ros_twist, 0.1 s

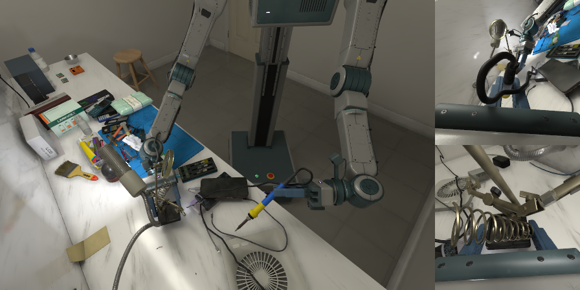R 686 -435 59, 83 33 -45, 33 -94 -8, 70. L 697 -104 193, -6 -99 -11, -70 12 -71, 14. Camera 1000 -242 715, -67 -4 -74, -2 100 -4

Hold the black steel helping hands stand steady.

right_twist: {linear: {x: 0.057, y: 0.171, z: 0.014}, angular: {x: 0.15, y: 0.17, z: -0.20}}
right_gripper: {position: 0.060}
left_twist: {linear: {x: -0.046, y: 0.029, z: 0.096}, angular: {x: -0.19, y: 0.05, z: 0.03}}
left_gripper: {position: 0.001}
